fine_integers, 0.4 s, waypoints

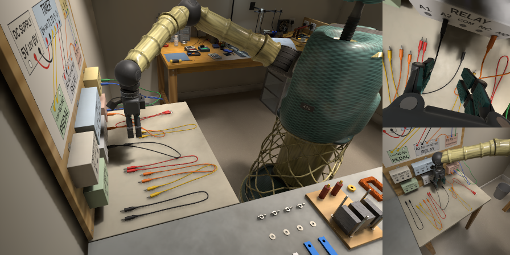R 843 -402 131, 3 -2 -100, -46 -89 0, 64. Base. Camera 1171 255 676, -56 -57 -61, -73 69 3
84304,-40208,13102,30370,-7474,558,6356,0,0,0

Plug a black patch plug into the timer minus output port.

79685,-42472,6253,30403,-7701,129,7816,18,0,11
